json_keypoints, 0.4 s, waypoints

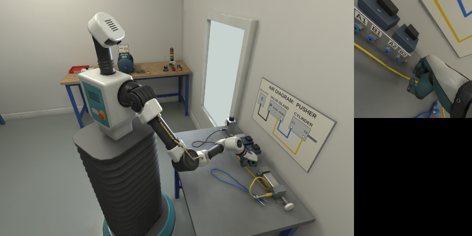R 409 -596 42, -3 -14 -99, 75 -66 7, 6, tips 17 32 106, 18 62 108, 6 44 75, -10 40 66, -22 39 60. Base. Camera -447 -729 892, 66 51 -55, 61 -79 -1
{"arm": {"points": [412.7, -578.9, 160.4, 399.1, -587.6, 40.8, 418.8, -604.7, 42.7], "thumb": [17.4, 31.9, 106.1], "index": [18.0, 62.4, 107.6], "middle": [6.4, 43.6, 74.5], "ring": [-9.8, 40.1, 66.3], "little": [-21.7, 38.7, 59.9]}, "base": [0.0, 0.0, 0.000]}

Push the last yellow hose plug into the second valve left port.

{"arm": {"points": [416.0, -580.4, 155.1, 401.4, -588.8, 35.6, 421.3, -605.8, 37.2], "thumb": [16.9, 31.4, 106.7], "index": [17.3, 62.9, 108.1], "middle": [6.3, 43.1, 74.5], "ring": [-10.0, 40.1, 65.9], "little": [-21.0, 39.3, 59.1]}}
